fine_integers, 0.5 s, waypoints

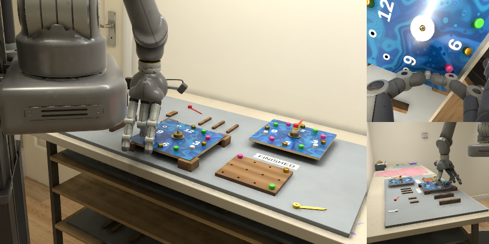R 270 285 48, 0 1 -100, -43 -90 -1, 7, tips 0 -16 158, 30 110 168, 0 14 159, -30 110 169. Base. Camera 70 -727 487, 27 89 -36, 96 -26 6
27038,28455,4792,-30586,6894,-26,663,0,-1625,15765,3034,10983,16812,0,1368,15942,-3034,10984,16852,0,0,0

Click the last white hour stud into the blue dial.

26980,28383,3517,-30628,6883,-10,0,0,72,14680,3034,9874,17427,0,-1363,14163,-3034,10299,17266,-16,1,0
